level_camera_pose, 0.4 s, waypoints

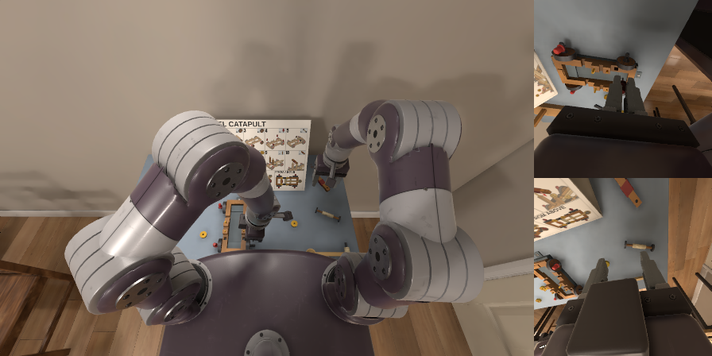R 201 641 391, 0 100 -1, 99 0 -11, 60. L -53 678 220, -20 98 -2, -3 -2 -100, 11. Base. Head 0 57. Camera 813, 0 84 54, 100 0 0
R550660348500600499599500489060 L487670305480598498497498400011 B500500500 E500500

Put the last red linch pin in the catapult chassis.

R550660348500600498599500489060 L489684303479598496513499401000
